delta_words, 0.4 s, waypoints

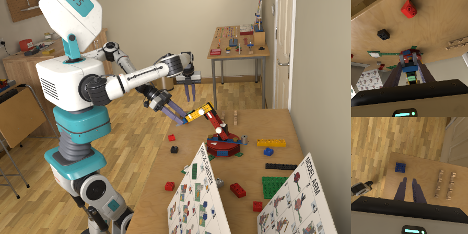R 18 677 1671, 3 97 25, 99 0 -12, 20. L -31 670 1404, 71 62 -33, 43 0 91, 53. Base. Camera 1607, -4 42 91, 99 10 0

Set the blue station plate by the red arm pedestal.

R right 0 L right 1 tipleft 1 open 10 B500500500
